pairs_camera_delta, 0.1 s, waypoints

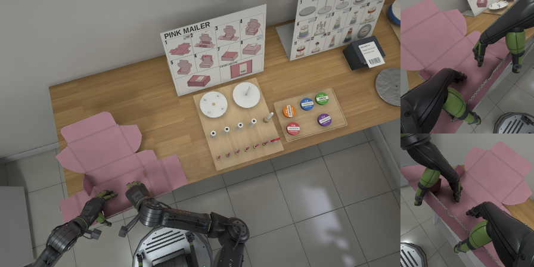R -253 270 972, -9 40 91, -66 -71 25, 85, tips 15 -2 126, 21 95 127, 4 102 126, -12 102 122, -28 102 104. L -358 307 978, 31 34 89, -4 94 -35, 96, tips 14 10 123, 21 -106 124, 4 -107 125, -12 -108 122, -28 -104 102. Base. Camera 1050, 0 -22 -97

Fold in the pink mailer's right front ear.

R: position x=+20 y=-12 z=-8 rotation rx=+1.4 ry=-0.8 rz=+2.1 grip=-18 thumb thumb_x=+0 thumb_y=+7 thumb_z=+0 index index_x=+1 index_y=-1 index_z=-1 middle middle_x=+0 middle_y=-5 middle_z=+0 ring ring_x=+0 ring_y=-3 ring_z=+0 little little_x=+0 little_y=-3 little_z=+2 | L: position x=-2 y=+4 z=+9 rotation rx=-1.9 ry=+0.7 rz=-0.4 thumb thumb_x=-3 thumb_y=-3 thumb_z=+0 index index_x=+0 index_y=+1 index_z=+0 middle middle_x=+0 middle_y=+0 middle_z=+0 ring ring_x=-3 ring_y=+1 ring_z=+1 little little_x=+0 little_y=-1 little_z=+0 | base forward=+0 left=+0 turn_left=+0.1
